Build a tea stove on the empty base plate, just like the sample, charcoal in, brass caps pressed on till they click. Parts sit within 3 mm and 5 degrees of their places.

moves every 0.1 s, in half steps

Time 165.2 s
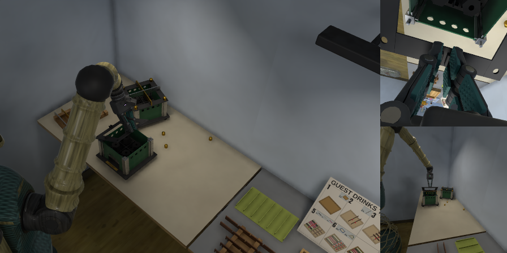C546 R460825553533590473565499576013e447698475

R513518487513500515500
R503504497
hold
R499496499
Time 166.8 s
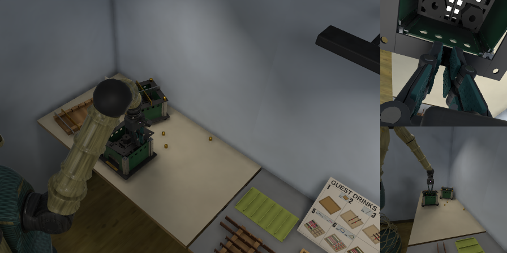C546 R468840547508599493565500576013e461699464

R506526494510500513500e500502500
R504520496509500511500e501502501
R501516496509500508500e503502500
R501516496509500508500e507504498
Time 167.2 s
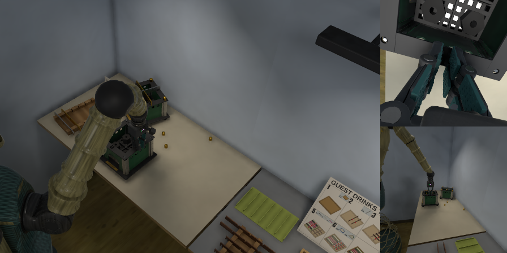C546 R469845546499600501565500576013e462700463

R503516497507500507500e511506500
R501512499506500506500e511506500
R501506499e503502503
Re497500503
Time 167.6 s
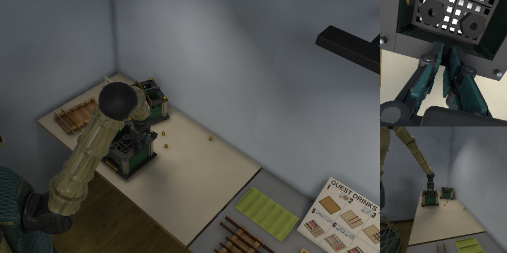C546 R470848546494600505565500576013e464701463

hold
hold
R499502499500500500517
hold
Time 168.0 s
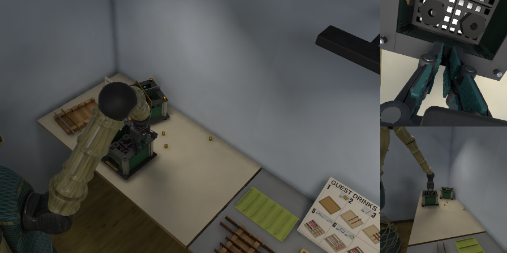C546 R470848545494600505565500576018e464701463

R500502500
hold
R500490500e479490505
R500470500e442474505
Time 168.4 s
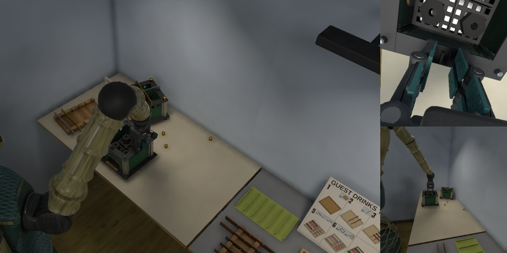C546 R470848545494600505565500576030e462700463

R507452510500500500515e435472504
R523444531499500499500
R545460552497500497500
R560488567497500497500
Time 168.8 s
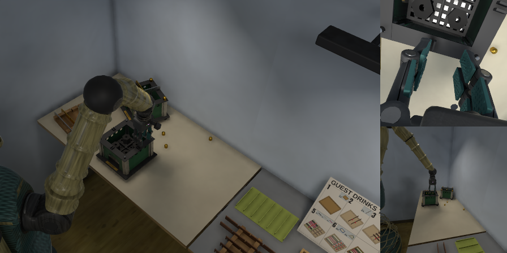C546 R475837552495600504565500576045e454697466

R563510573497500497500
R563520573497500494500
R560528570497500494500
R558538567499500496500
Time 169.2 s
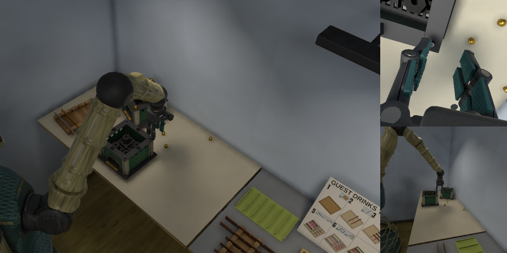C546 R489841568498600501565501576045e461706481

R553552560499500496500
R546568550
R535580539500500497500
R523586525
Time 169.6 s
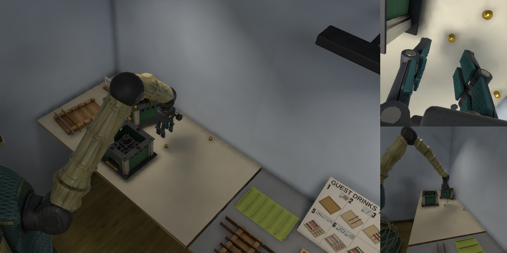C546 R499855579499600499565501576045e467718496

R513580515
R506564506
R500540500
R497514500501500499500
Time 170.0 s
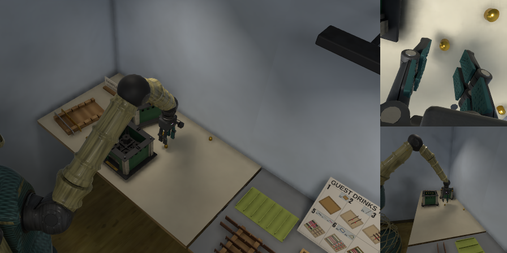C546 R501869582500600499565501576045e471726503

hold
hold
R499500499
hold
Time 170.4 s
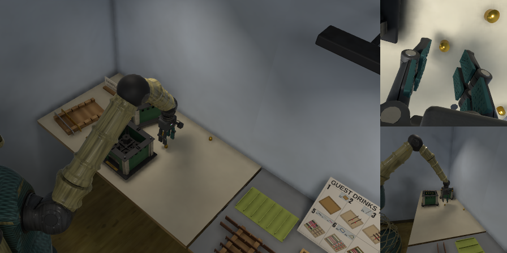C546 R501870582500600500565500576045e471726504

R499504499
R499530499
R500562500501500499500
R503566500
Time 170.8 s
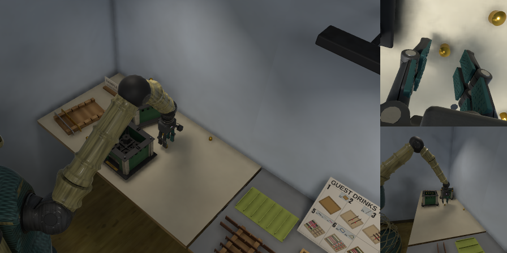C546 R501877582501600500565500576045e472730507

R501548499
R499522499
hold
hold
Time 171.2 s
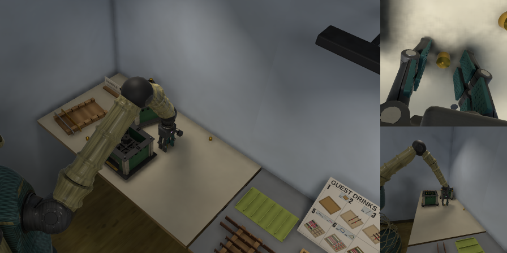C546 R501884582501600500565499576045e473733510

R499498499500500500460
R499500499500500500460
R499498501500500500460
R499498501500500500467
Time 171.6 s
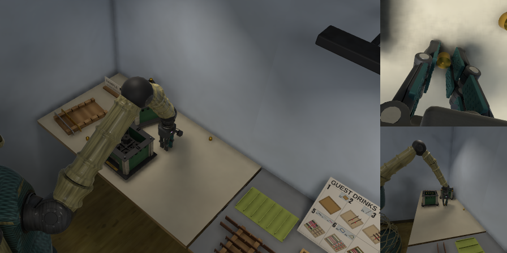C546 R501884582501600500565500576021e473733510

hold
hold
R499498499
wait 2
R500468500
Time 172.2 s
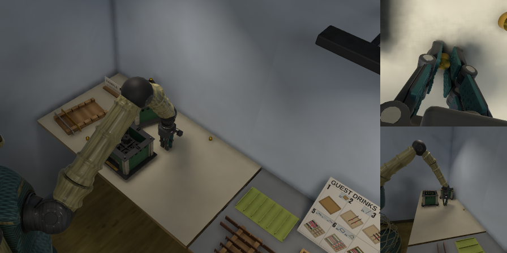C546 R501884582501600500565500576014e473733510

R497434500
R494408497e473450465
R493398496e470446459
R491394494
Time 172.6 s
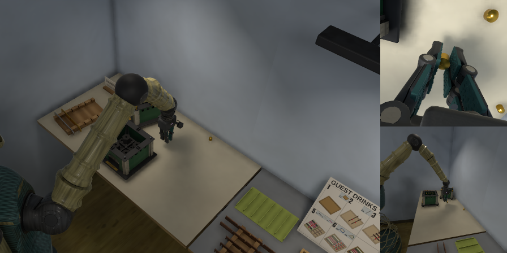C546 R500866581501600501565499576014e469723502

R489396489
R477400478
R464408468
R446436450
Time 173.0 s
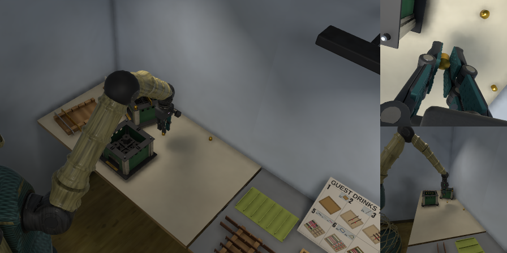C546 R496844577501600501565499576014e462710489

R434468436
R440498439
R451514453
R473514474
